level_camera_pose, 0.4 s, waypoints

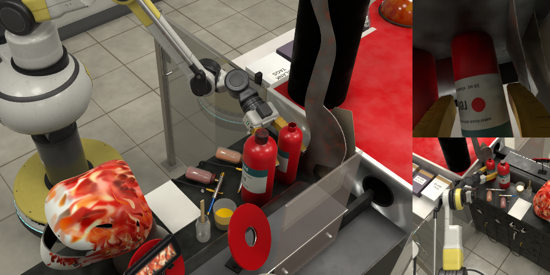R 207 966 865, 50 37 -78, 84 0 54, 73. Camera 1050, -1 71 70, 100 2 0
R552742466550537422584500554073

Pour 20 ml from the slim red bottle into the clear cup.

R552744465550537422584500554073
